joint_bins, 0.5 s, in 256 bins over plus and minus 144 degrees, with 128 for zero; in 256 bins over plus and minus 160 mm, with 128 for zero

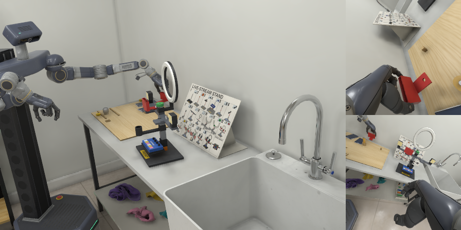R joints 98 87 -55 110 114 -88 -4, 347 -330 273, -8 16 -98, 90 43 0, 55, tips 15 12 124, 23 82 126, 6 82 125, -10 40 66, -22 39 59. L joints 53 81 -70 42 87 -58 -58, 664 496 122, 19 29 -94, -84 55 0, 50, tips 15 -3 125, 15 -93 126, 6 -44 63, -10 -42 56, -22 -41 51. Torso joints 520. Base. Camera 1326 -1658 828, -26 90 -36, 97 25 -8

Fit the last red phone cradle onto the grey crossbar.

128 128 128 128 128 128 128 147 128 128 128 128 128 128 128 128 128 128 128 128 128 128 128 133 132 124 140 122 127 148 93 128 128 128 128 128 128 128 128 128 128 128 128 128 128 128 128 128 128 128
